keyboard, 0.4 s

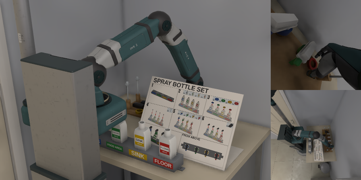R 326 862 1755, 17 98 -13, 60 0 80, 35, tips 15 12 124, 15 81 125, 6 44 75. Base. Camera 889, -1 38 93, 100 4 0

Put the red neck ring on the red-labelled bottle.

> f3 x5 thumb 0 6 0 index -1 -5 0
